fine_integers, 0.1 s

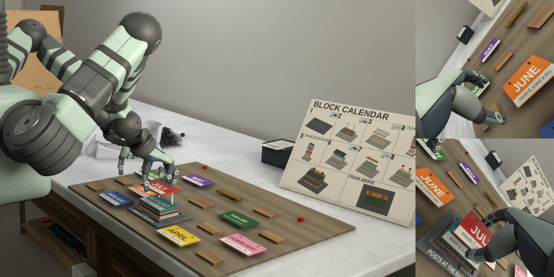R 457 4 90, 1 0 -100, 100 -2 1, 54, tips 13 5 104, 20 72 105, 6 72 105, -8 35 49. L 508 213 69, 1 0 -100, -100 1 -1, 66, tips 13 0 104, 20 -79 105, 6 -79 105, -8 -34 55. Base. Camera -303 -1130 566, 61 75 -25, 78 -62 4
45732,374,8985,22380,21908,152,5423,1263,527,10432,2014,7185,10517,567,7233,10532,-816,3481,4894,50842,21325,6894,-22074,22204,-155,6644,1277,29,10433,2009,-7865,10533,571,-7884,10536,-821,-3390,5521,0,0,0

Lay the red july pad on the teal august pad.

45714,359,6897,22375,21910,152,3951,1254,1283,10427,1981,6723,10512,559,6882,10505,-814,3484,4886,50844,21340,6884,-22073,22196,-144,6696,1284,-27,10431,2004,-7913,10527,566,-7921,10536,-821,-3369,5493,-2,7,-1
